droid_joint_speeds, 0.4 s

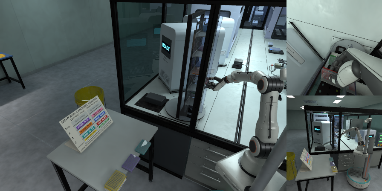R joints 29 20 94 -112 -44 -69, 791 -234 356, 97 23 -4, -4 -2 -100, 10, tips 22 49 176, 33 80 177, 9 81 177, -15 61 79, -31 59 72. Torso joints 581. Base. Camera -278 898 1094, 78 -34 -53, -40 -92 -1

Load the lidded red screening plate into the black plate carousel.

[0.01, 0.03, -0.03, 0.00, 0.00, -0.01, 1.00, 0.000, 0.000, 0.000, 0.000, 0.000, 0.000, 0.000, 0.000, 0.000, 0.000, 0.000, 0.000, 0.000, 0.000, 0.000, 0.000, 0.000, 0.000, 0.000]
